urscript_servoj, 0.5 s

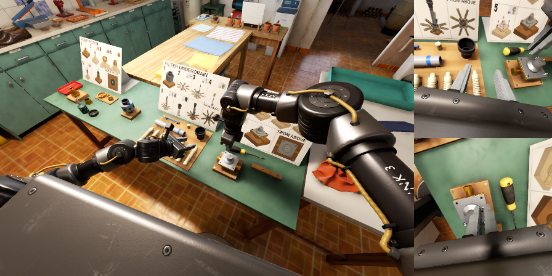R joints 89 -15 -115 58 -68 12 -94, 539 61 116, -1 -1 -100, 99 -17 -1, 8. L joints 7 48 -29 126 -25 -44 -120, 494 238 130, 74 -36 -57, -44 -90 0, 46. Torso joints 814. Base. Camera 121 26 703, 58 20 -79, 32 -95 0
servoj([1.5503, -0.2695, -2.0077, 1.0151, -1.1955, 0.2118, -1.6462]) # right
rq_move(237) # right
servoj([0.1154, 0.8341, -0.5093, 2.1990, -0.4408, -0.7615, -2.0940]) # left
rq_move(149) # left
set_torso([0.814])
set_base([0.000, 0.000, 0.0000])

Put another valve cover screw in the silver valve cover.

servoj([1.5001, -0.3172, -2.0482, 0.9231, -1.1628, 0.2148, -1.6731]) # right
rq_move(255) # right
servoj([0.1155, 0.8344, -0.5092, 2.1988, -0.4410, -0.7604, -2.0937]) # left
set_base([0.000, 0.000, -0.0002])
